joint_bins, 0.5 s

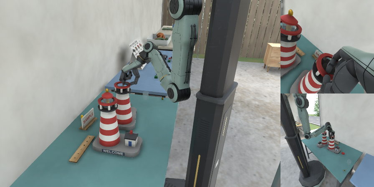R joints 29 -7 131 36 -103 -45, 424 -40 279, -3 8 -100, 84 54 2, 1, tips 23 41 129, 25 68 131, 8 55 76, -14 52 67. Torso joints 761. Base. Camera -344 964 810, 51 -75 -42, -82 -57 1

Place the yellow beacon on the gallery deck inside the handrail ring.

128 131 132 129 123 132 32 128 122 128 126 136 128 128 128 134 129 125 134 128 128 128 128
